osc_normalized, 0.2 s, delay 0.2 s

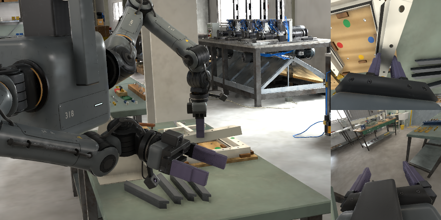R 536 -202 257, 97 0 -26, 0 -100 0, 94. L 188 553 120, -3 3 -100, 36 -93 -4, 29. Base. Camera 896 -1079 575, -45 87 -20, 89 45 -6

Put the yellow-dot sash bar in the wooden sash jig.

[0.000, 0.000, 0.000, 0.000, 0.000, 0.000, -1.00, -0.194, 0.061, -0.015, 0.002, 0.054, -0.391, 0.99, 0.000, 0.000, 0.000]
